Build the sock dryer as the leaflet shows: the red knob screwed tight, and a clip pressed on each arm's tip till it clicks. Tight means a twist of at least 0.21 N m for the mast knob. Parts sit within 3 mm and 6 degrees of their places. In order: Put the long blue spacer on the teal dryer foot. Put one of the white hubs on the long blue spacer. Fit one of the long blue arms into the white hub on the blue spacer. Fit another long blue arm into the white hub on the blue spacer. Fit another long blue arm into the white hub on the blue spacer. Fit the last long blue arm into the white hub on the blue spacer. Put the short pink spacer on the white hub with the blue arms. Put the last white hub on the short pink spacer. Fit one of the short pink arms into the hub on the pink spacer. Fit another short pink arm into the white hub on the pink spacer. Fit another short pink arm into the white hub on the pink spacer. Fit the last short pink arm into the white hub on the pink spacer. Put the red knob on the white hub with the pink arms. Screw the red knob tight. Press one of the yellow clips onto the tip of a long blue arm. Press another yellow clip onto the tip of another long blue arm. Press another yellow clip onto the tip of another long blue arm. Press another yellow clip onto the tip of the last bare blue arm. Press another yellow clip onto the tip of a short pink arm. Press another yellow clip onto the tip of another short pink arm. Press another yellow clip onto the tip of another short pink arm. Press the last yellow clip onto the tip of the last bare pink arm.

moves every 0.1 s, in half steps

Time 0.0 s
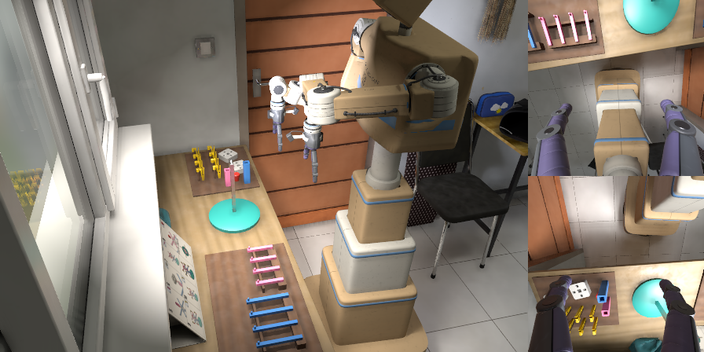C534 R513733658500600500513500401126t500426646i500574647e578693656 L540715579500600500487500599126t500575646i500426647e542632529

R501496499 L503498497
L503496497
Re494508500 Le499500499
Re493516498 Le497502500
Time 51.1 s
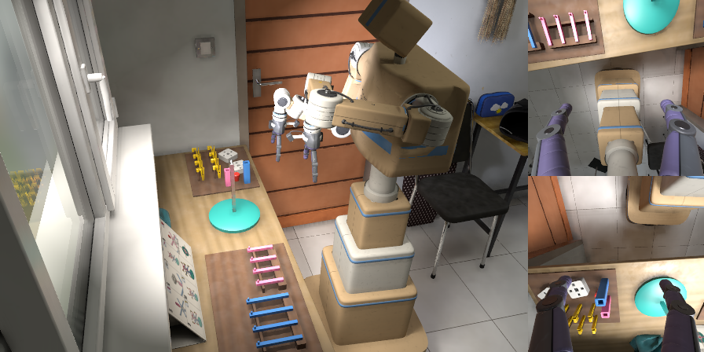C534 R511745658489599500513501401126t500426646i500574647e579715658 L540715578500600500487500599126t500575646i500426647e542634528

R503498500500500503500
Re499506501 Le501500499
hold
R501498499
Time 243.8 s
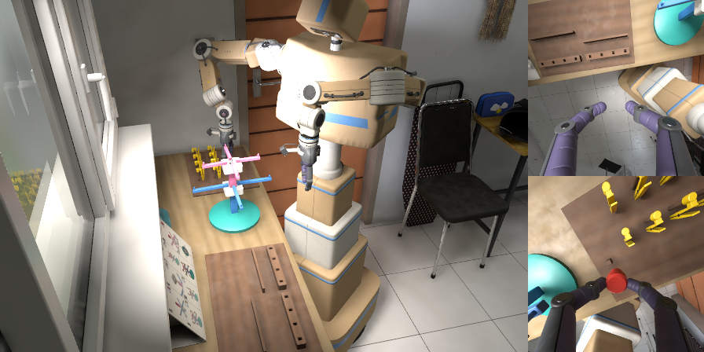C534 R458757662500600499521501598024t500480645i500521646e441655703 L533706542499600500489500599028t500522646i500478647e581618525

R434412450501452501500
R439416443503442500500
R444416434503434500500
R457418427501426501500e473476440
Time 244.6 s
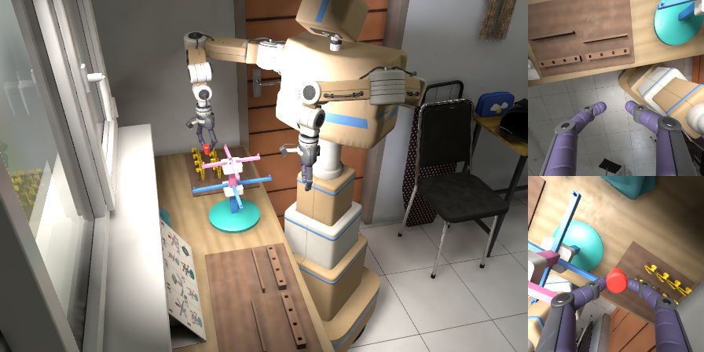C534 R443725633500600500425500566024t500480645i500521646e434641684 L533706542499600500489500599028t500522646i500478647e581618525

R541442424500412500500e500422408
R553446429500412500500e510426410
R563450430500414500500e515440410
R572458433500414500500e520454411
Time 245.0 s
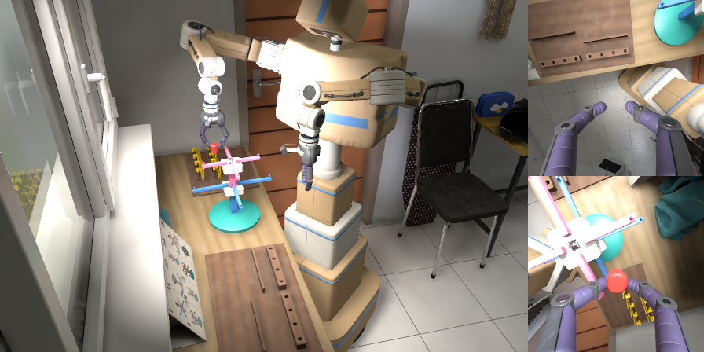C534 R454715618500600500400499507024t500480645i500521646e435626665 L533706542499600500489500599028t500522646i500478647e581618525

R576464437499414499500e525462414
R566470447500424497500
R557476455500434497500
R540486469500452500500
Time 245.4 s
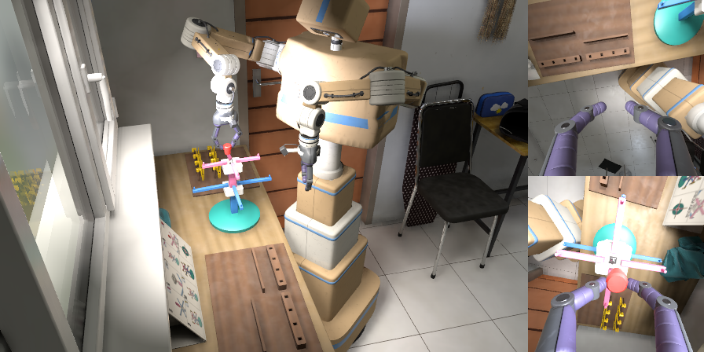C534 R466710607500600500410500456024t500480645i500521646e440619650 L533706542499600500489500599028t500522646i500478647e581618525

R526490481499468499500
R514494492499484499500
hold
hold
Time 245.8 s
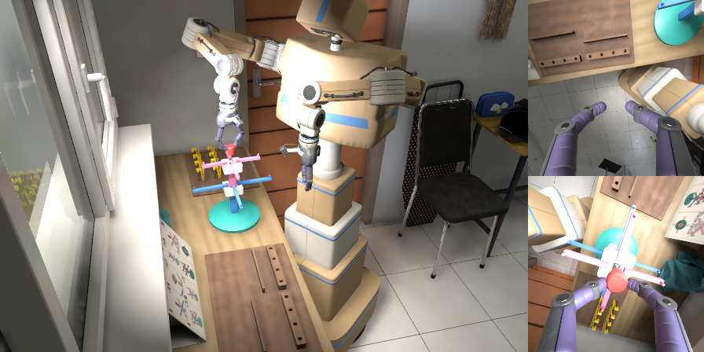C534 R468709605500600500415500447024t500480645i500521646e441618646 L533706542499600500489500599028t500522646i500478647e581618525

R501498501500500500500
hold
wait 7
R503502500
R504506501
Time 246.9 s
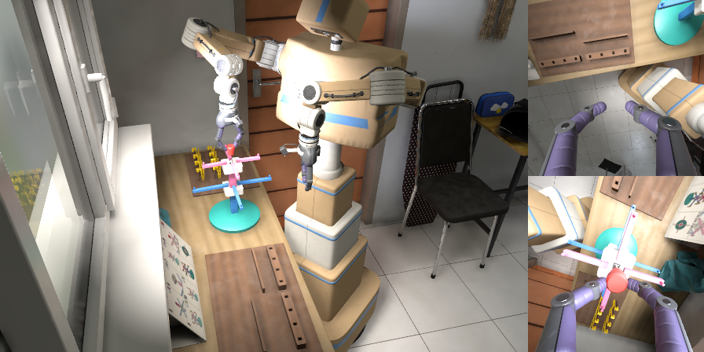C534 R468709605500600500415500447024t500480645i500521646e441618646 L533706542499600500489500599028t500522646i500478647e581618525

R504508501499500501500
R503508503
R503510503
R503510503
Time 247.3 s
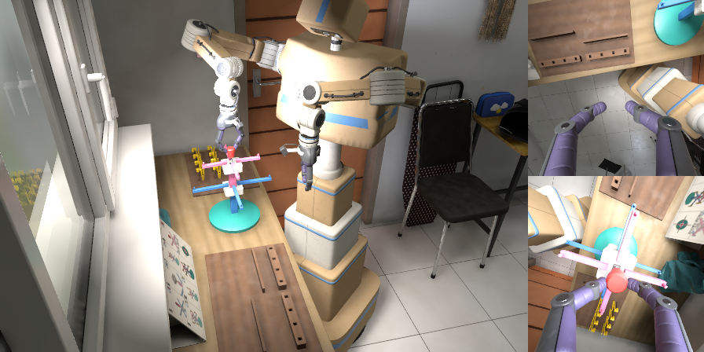C534 R468712605500600500415500447024t500480645i500521646e441620646 L533706542499600500489500599028t500522646i500478647e581618525

R503508503
R503508503
R503510503499500501500
R501510501
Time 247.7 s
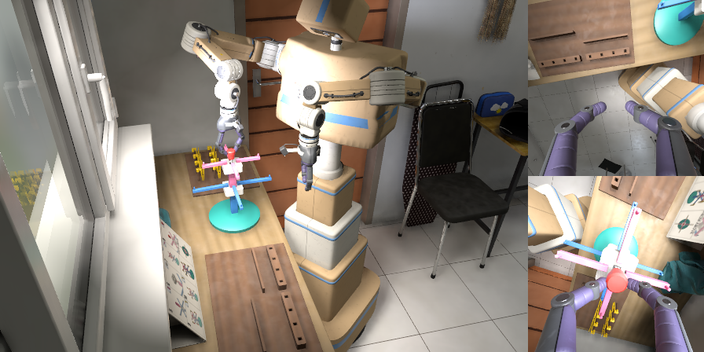C534 R468714605500600499415499447024t500480645i500521646e440621645 L533706542499600500489500599028t500522646i500478647e581618525

R504508501
R504508501
R503508500
R503510500
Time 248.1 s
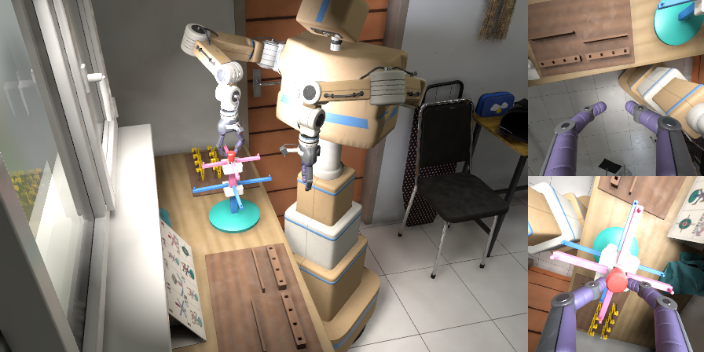C534 R468717605499600499415499447024t500480645i500521646e440623644 L533706542499600500489500599028t500522646i500478647e581618525

R503510500
R501508501
hold
R503496500
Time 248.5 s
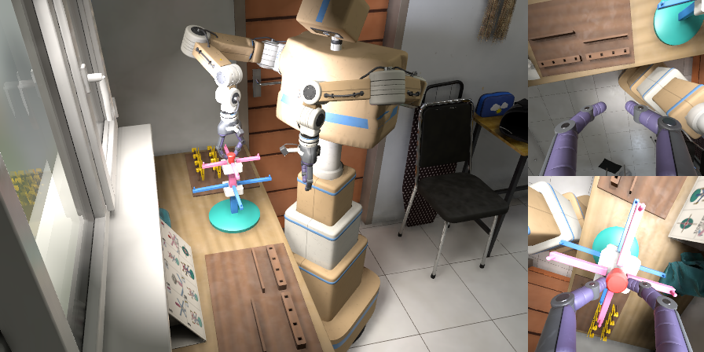C534 R468718605499600499415499447024t500480645i500521646e440624644 L533706542499600500489500599028t500522646i500478647e581618525

hold
R503498500
hold
hold
hold
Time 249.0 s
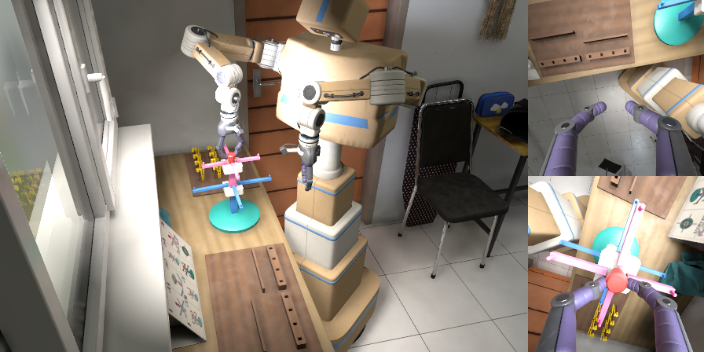C534 R468718605499600499415499447024t500480645i500521646e440624644 L533706542499600500489500599028t500522646i500478647e581618525

R503498500500508500500
R503498500500528500500
R504498499500554500500
R506498500500580500500
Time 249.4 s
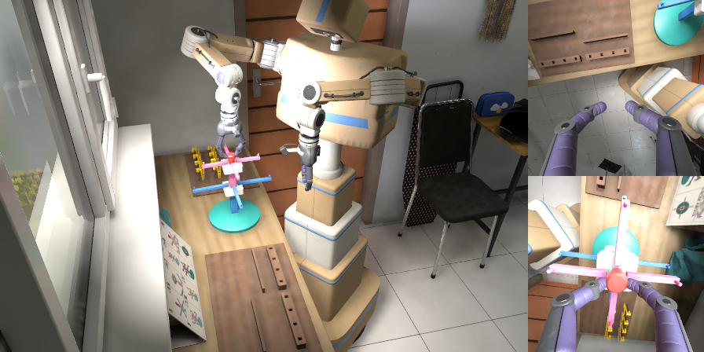C534 R468718605499600499404499472024t500480645i500521646e440625644 L533706542499600500489500599028t500522646i500478647e581618525

R506498500499598499500
R504500499499606499500
R504500499499608499500
R504498499500610500500
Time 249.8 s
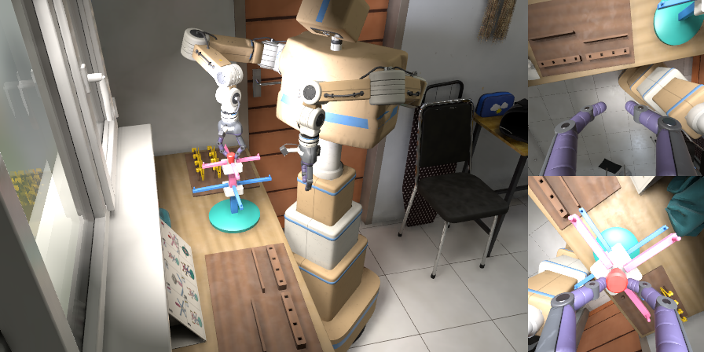C534 R469718605500600499411500545024t500480645i500521646e439627644 L533706542499600500489500599028t500522646i500478647e581618525

R504498499500612500500
R504498499500610500500
R503500497499608499500
R503500497499610499500
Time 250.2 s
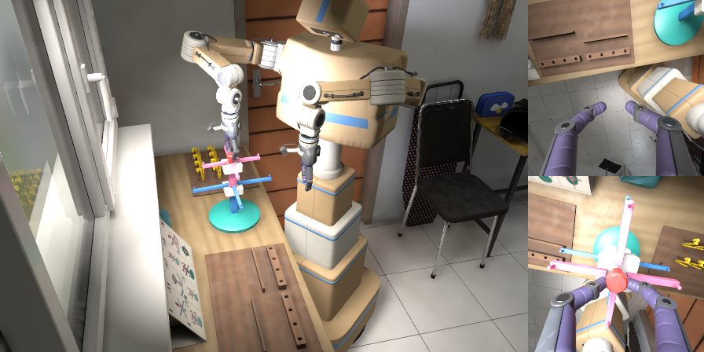C534 R469719605500600499470501595024t500480645i500521646e439629643 L533706542499600500489500599028t500522646i500478647e581618525

R501498499499610499500
R501498499500608500500
R501498499500608500500
R501500499499608499500
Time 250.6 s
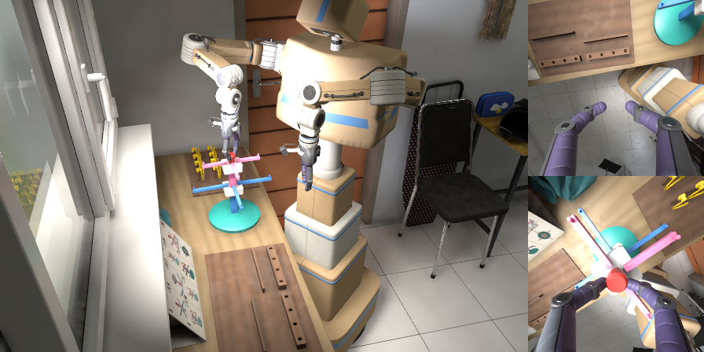C534 R469719604500600500547500588024t500480645i500521646e438631643 L533706541499600500489500599028t500522646i500478647e581618525

R500500500497608500500
R500498500499608501500
R500498500500608500500
R501500501499610499500
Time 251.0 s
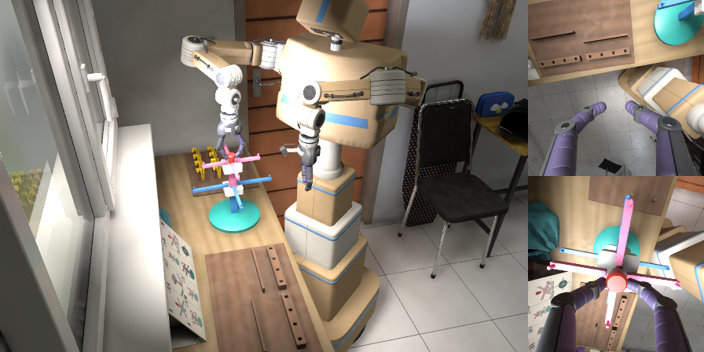C534 R468719604500600499595500530024t500480645i500521646e438633643 L533706542499600500489500599028t500522646i500478647e581618525

R501500501499610499500
R501500501500608500500
R501498501500610500500
R503498503500610500500
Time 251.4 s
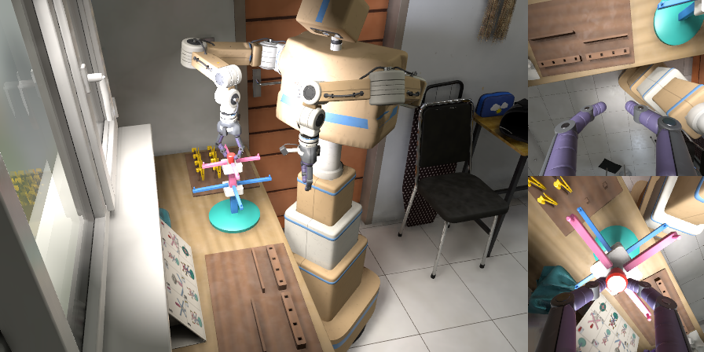C534 R468719604500600499589500454024t500480645i500521646e437635644 L533706542499600500489500599028t500522646i500478647e581618525

R503498503499608499500
R503500503500608500500
R503500503500610500500
R503498503500612500500
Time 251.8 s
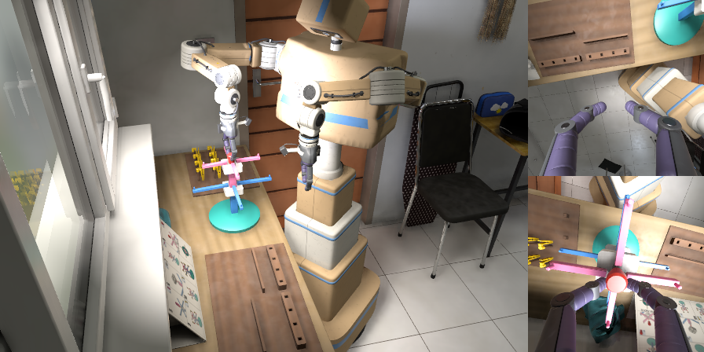C534 R467719605499600499530499405024t500480645i500521646e437637644 L533706542499600500489500599028t500522646i500478647e581618525

R504498501499608499500
R506498503499608499500
R506498503499598499500
R504498501500578500500
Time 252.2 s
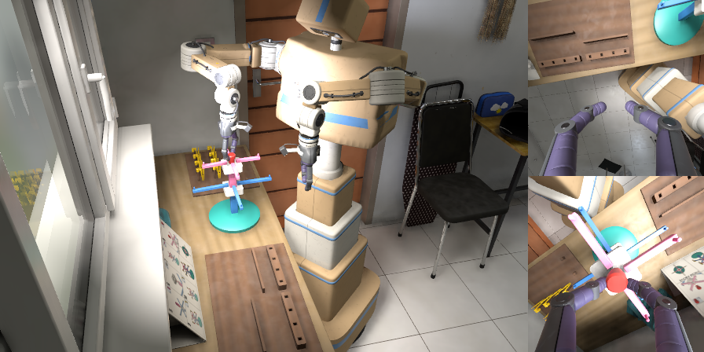C534 R468719605500600499459499409024t500480645i500521646e436638645 L533706542499600500489500599028t500522646i500478647e581618525

R503498500500552500500
R501498499500524500500
hold
R501498499500500500500
hold
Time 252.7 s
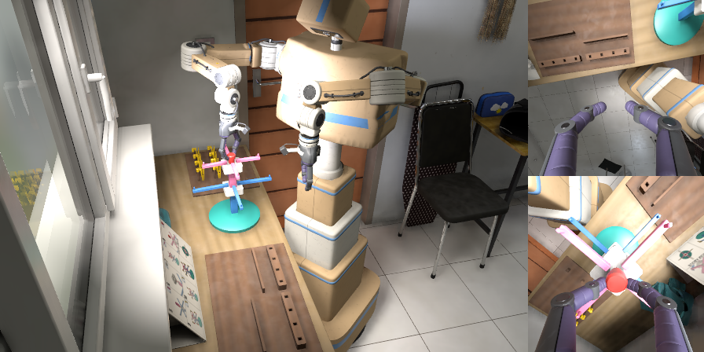C534 R468719605500600500444500417024t500480645i500520646e437638645 L533706542499600500489500599028t500522646i500478647e581618525

hold
Rt500520492i500470486
R501496499t500503499i500494499
Rt500498500i500501500
Rt500497500i500504500
Rt500495500i500507500
R504498501500496500500t500494500i500508500e501492499
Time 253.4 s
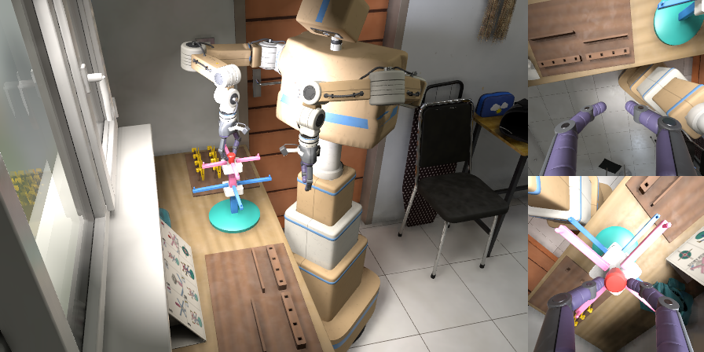C534 R467719605500600499445499417033t500475646i500524646e437638645 L533706542499600500489500599028t500522646i500478647e581618525

R506498503499478501500t500494500i500505500e506476497
R506498503499452501500t500498500e507468496
R504496501501422501500e513446493
R504496501501402501500e517442492
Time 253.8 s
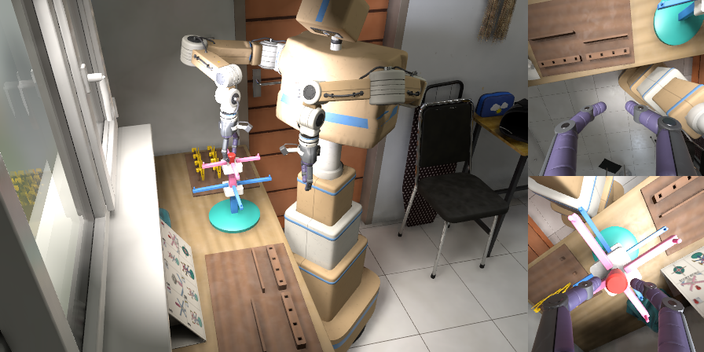C534 R468719605499600499474499403042t500470646i500529646e438630644 L533706542499600500489500599028t500522646i500478647e581617525

R503496500500392500500
R503496500500388500500e504486499
R501498501501388501500
R501498501501388501500
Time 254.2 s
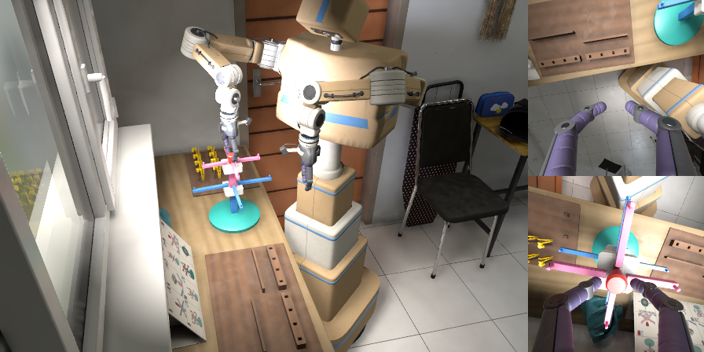C534 R468719605499600499550499414042t500471646i500529646e440625643 L533706542499600500489500599028t500522646i500478647e581618525

R503498503501386501500e503494497
R504496501500388500500
R504496501500386500500
R503496500501388501500
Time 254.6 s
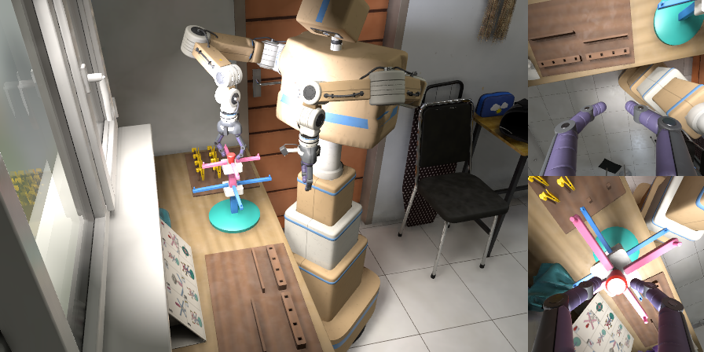C534 R468719605500600499597500477042t500471646i500529646e440624644 L533706542499600500489500599028t500522646i500478647e581618525

R503498500500386503500e506490494
R503498500500388503500e501498496
R504496501501388501500
R504496501500386500500
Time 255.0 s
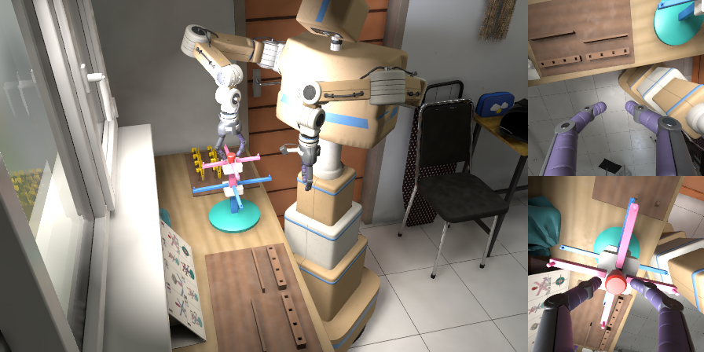C534 R468719605499600499583501555042t500471646i500529646e440624643 L533706542499600500489500599028t500522646i500478647e581617525

R503498500500384500500
R501498501501386501500e504492496
R503498500500388503500
R504496501499386501500
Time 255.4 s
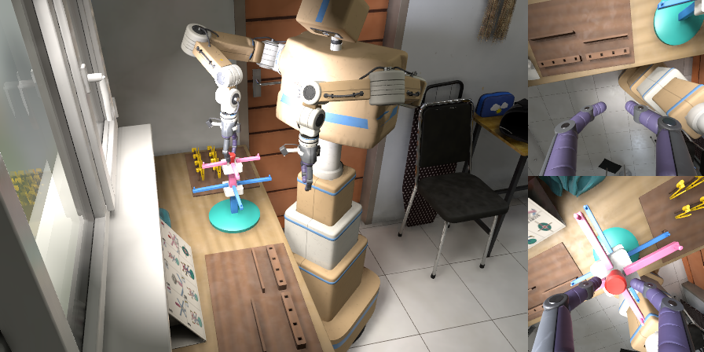C534 R468719605499600499516501599042t500471646i500529646e441623643 L533706542499600500489500599028t500522646i500478647e581618525

R504496501500386500500
R501496501501386501500e504492496
R503498500501388501500
R503496500500386500500
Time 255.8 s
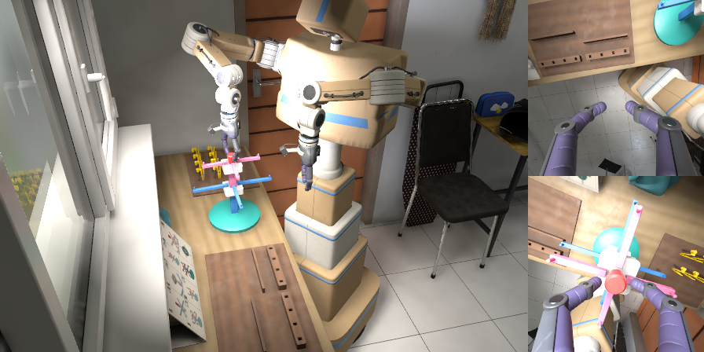C534 R468718605499600499440500580042t500471646i500529646e441621642 L533706542499600500489500599028t500522646i500478647e581618525

R504498501500386500500e504492499
R503496503499386501500
R504496501500388503500
R503496500501386501500
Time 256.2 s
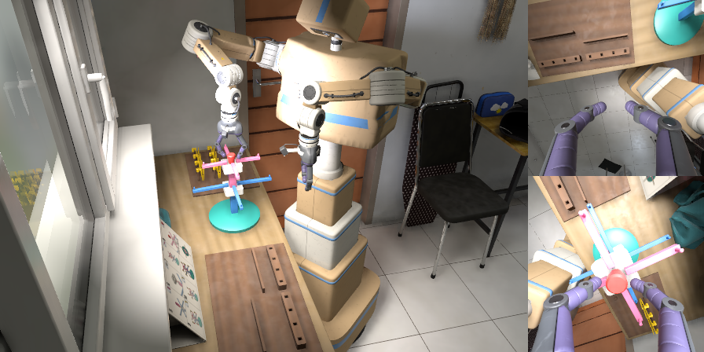C534 R469718605499600499401499511042t500471646i500529646e442620642 L533706542499600500489500599028t500522646i500478647e581618525

R503498500501386501500
R503498500500394500500e503494497
R504498501500412500500
R501496501500434500500e511480494
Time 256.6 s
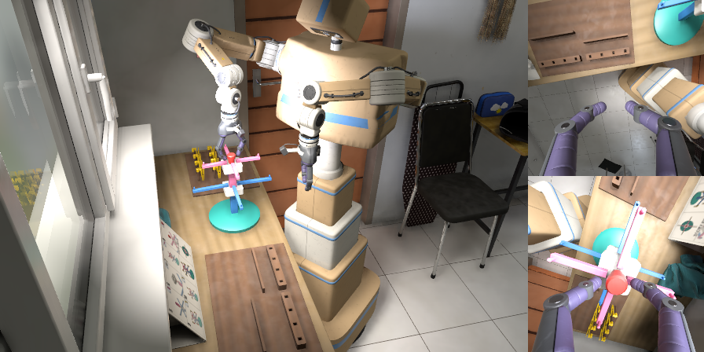C534 R469718605500600499420499440042t500471646i500529646e443619642 L533706542499600500489500599028t500522646i500478647e581617525

R501496501500466500500
hold
hold
hold
hold
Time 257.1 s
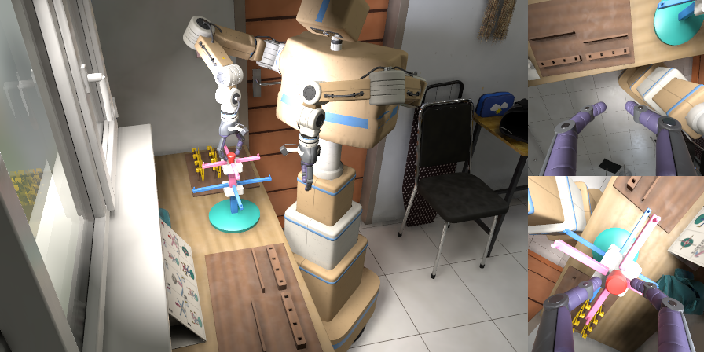C534 R469718605500600499430499429042t500471646i500529646e444616642 L533706542499600500489500599028t500522646i500478647e581618525

hold
R503498503
hold
hold
R504498501
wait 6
Rt500504500i500496500
hold
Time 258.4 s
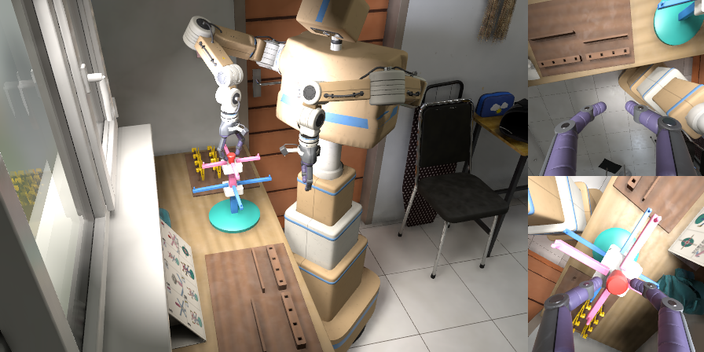C534 R469719605500600499430499429038t500473646i500527646e444616642 L533706542499600500489500599028t500522646i500478647e581618525

Rt500504500i500496500
Rt500504500i500496500
Rt500504500i500496500
Rt500504500i500496500
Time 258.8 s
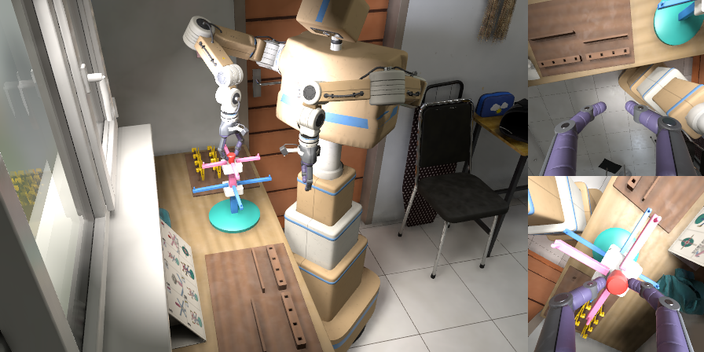C534 R469718605500600499430499429029t500478646i500524646e444616642 L533706542499600500489500599028t500522646i500478647e581618525

Rt500504500i500501500
Rt500503499i500494498
Rt500515494i500474490
Rt500526487i500459478
R501498501500502500500t500531484i500454473
R504496501500520500500t500531484i500455473
R504496501500544500500
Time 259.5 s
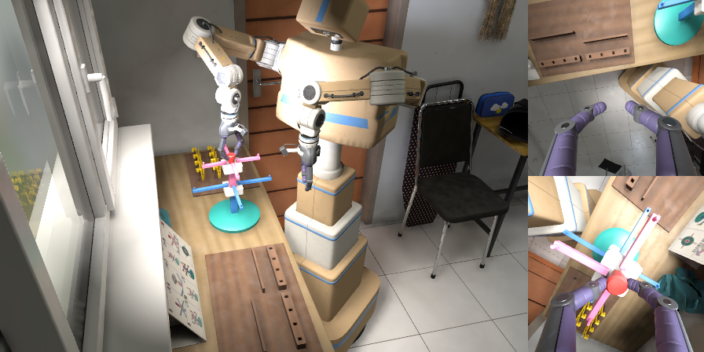C534 R469719605500600499426499433025t500480645i500521646e444617642 L533706542499600500489500599028t500522646i500478647e581618525

R503496500500574500500e501502496
R503496500500596500500
R503496500500608500500
R503496500499612499500
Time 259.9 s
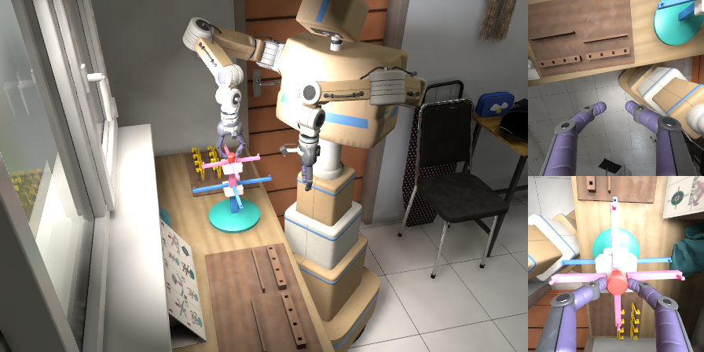C534 R469719604500600499401499489024t500481645i500521646e443618641 L533706542499600500489500599028t500522646i500478647e581618525

R501496501499614499500e499504501
R501496501500612500500
R501496501500614500500
R501496501500614500500
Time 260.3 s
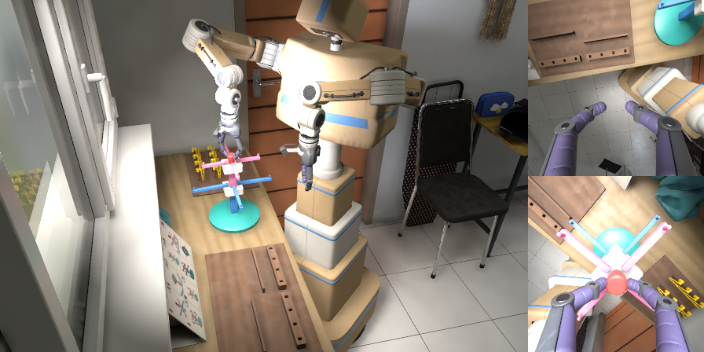C534 R468719604499600499424500565024t500481645i500521646e443619642 L533706542499600500489500599028t500522646i500478647e581618525

R501496501499614499500
R501496501499614499500e499504501
R501496501500614500500
R501496501500612500500
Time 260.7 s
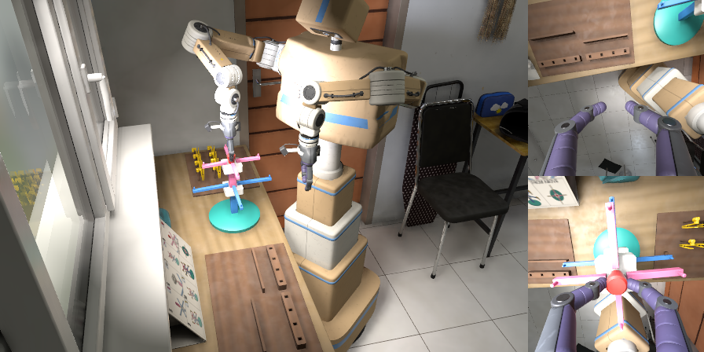C534 R468719604500600499494500600024t500480645i500521646e442620642 L533706542499600500489500599028t500522646i500478647e581618525

R501496501499614499500
R503496503497614500500
R503496503500612500500e499504499
R503496503500614500500
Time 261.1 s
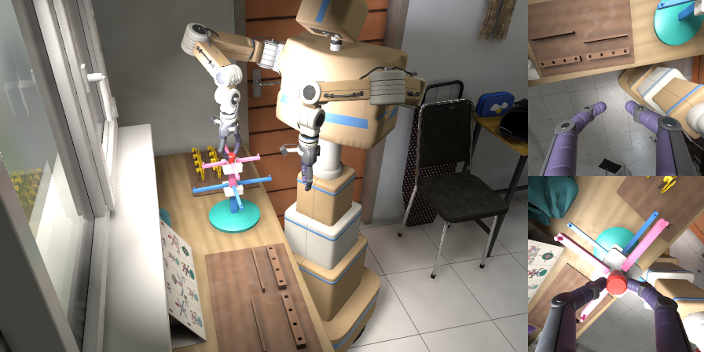C534 R468719605500600499570501572024t500480645i500521646e441622643 L533706542499600500489500599028t500522646i500478647e581618525

R503496503500612500500
R503496503499612499500
R503496503499612499500e500504500
R503496503500612500500
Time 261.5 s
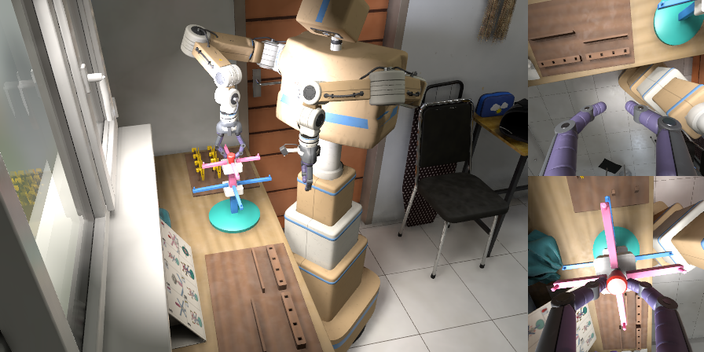C534 R468719605500600499600500499024t500481645i500521646e440624644 L533706542499600500489500599028t500522646i500478647e581618525

R504496501500614500500
R504496501500612500500
R504496501500612500500e500504497
R504496501500614500500
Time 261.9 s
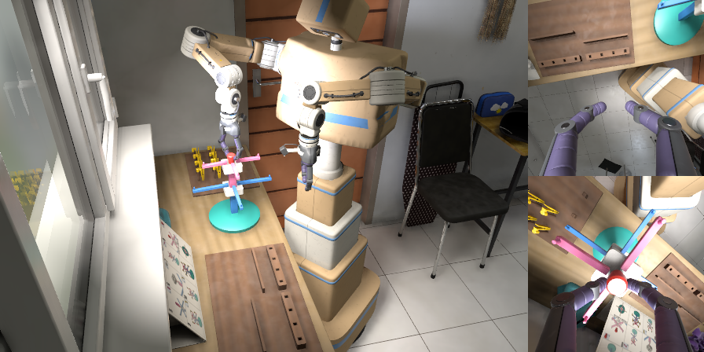C534 R468719605500600499568500427024t500481645i500521646e440625643 L533706542499600500489500599028t500522646i500478647e581618525

R504496501499612499500
R504496501499612499500e500502500
R504496501500612500500
R503496500500608500500
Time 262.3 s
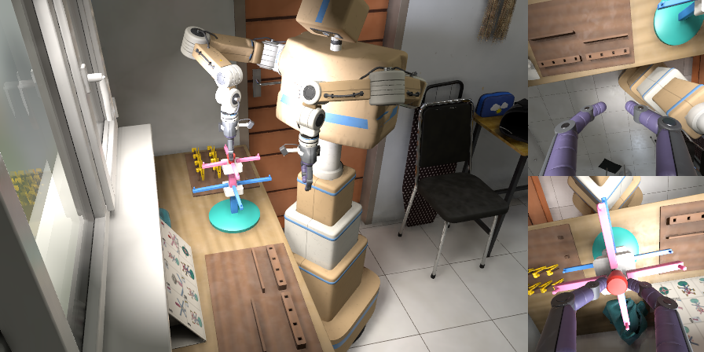C534 R469719605500600499494499400024t500481645i500521646e440625643 L533706542499600500489500599028t500522646i500478647e581618525

R503496500500580500500
R504496501500550500500
R506498500500532500500e490536498
R503498500499524499500e483574505
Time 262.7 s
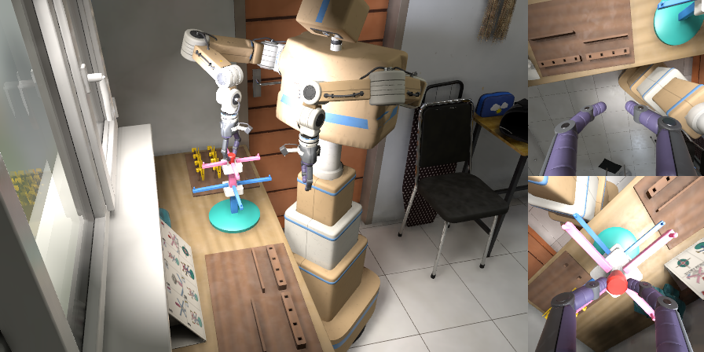C534 R469719605499600500452499412024t500481645i500521646e439629643 L533706542499600500489500599028t500522646i500478647e581618525

R501496501499514499500e484568507
R501496501499506501500
hold
hold
